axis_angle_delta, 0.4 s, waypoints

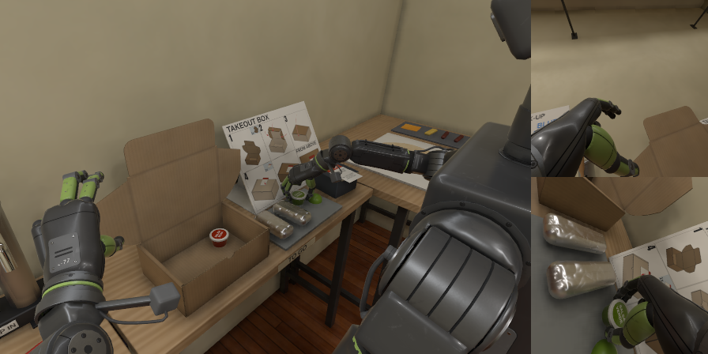R 548 -236 840, 17 -15 -97, 76 65 3, 46, tips 16 13 125, 24 72 125, 6 77 126, -10 40 66, -22 39 60. L 465 377 1128, 75 -56 -34, -41 1 -91, 89, tips 15 5 124, 24 -99 125, 6 -99 125, -10 -40 66, -21 -39 60. Base. Camera 23 506 1412, 59 -65 -49, -73 -68 2

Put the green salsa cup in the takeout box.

right position: 0.0 0.0 0.0; gripper: 2.9; thumb: 0.1 1.4 -0.2; index: -0.1 -0.3 -0.1; middle: 0.0 -0.7 -0.2; ring: 0.0 0.0 -0.3; little: 0.1 0.1 -0.2
left position: 0.0 0.0 0.0; gripper: 8.8; thumb: 0.0 0.0 0.0; index: 0.0 0.0 0.0; middle: 0.0 0.0 0.0; ring: 0.0 0.0 0.0; little: 0.0 0.0 0.0
